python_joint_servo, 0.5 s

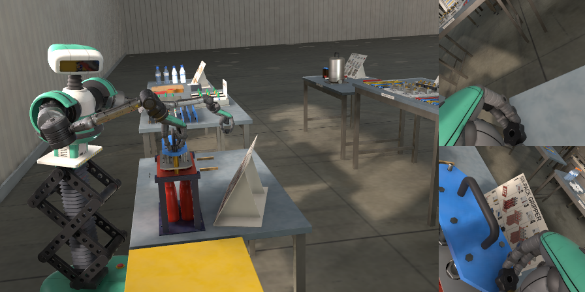R joints 90 62 -67 83 104 -75 -31, 564 -299 343, 0 0 -100, 63 78 0, 26, tips 15 24 124, 24 65 126, 6 65 125, -10 41 66, -21 39 59. L joints 69 41 -6 23 24 -54 -3, 616 650 155, 0 1 -100, -85 -53 -1, 24, tips 15 -26 124, 23 -65 125, 5 -65 125, -10 -43 56, -22 -41 51. Torso joints 251. Base. Camera 1010 -1846 799, -17 95 -28, 99 16 -5
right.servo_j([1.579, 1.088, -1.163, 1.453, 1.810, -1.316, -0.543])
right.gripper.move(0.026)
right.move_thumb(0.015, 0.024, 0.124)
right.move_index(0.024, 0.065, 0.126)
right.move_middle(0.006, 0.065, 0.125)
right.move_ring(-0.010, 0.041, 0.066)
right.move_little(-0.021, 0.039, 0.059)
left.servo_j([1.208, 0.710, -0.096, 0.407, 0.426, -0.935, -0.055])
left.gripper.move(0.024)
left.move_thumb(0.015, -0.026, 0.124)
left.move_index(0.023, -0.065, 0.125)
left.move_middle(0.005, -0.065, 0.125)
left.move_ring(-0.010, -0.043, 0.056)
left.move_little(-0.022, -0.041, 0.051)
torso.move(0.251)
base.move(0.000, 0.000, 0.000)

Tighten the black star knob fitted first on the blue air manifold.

right.servo_j([1.661, 1.172, -1.281, 1.764, 1.306, -1.260, 0.493])
right.gripper.move(0.008)
right.move_thumb(0.021, 0.066, 0.106)
right.move_index(0.020, 0.043, 0.117)
right.move_middle(0.005, 0.045, 0.116)
right.move_ring(-0.010, 0.041, 0.061)
right.move_little(-0.021, 0.039, 0.054)
left.servo_j([1.205, 0.711, -0.096, 0.423, 0.425, -0.946, -0.049])
left.gripper.move(0.009)
left.move_thumb(0.016, -0.047, 0.118)
left.move_index(0.022, -0.054, 0.123)
left.move_middle(0.005, -0.054, 0.121)
left.move_ring(-0.010, -0.042, 0.056)
left.move_little(-0.021, -0.041, 0.052)
torso.move(0.248)
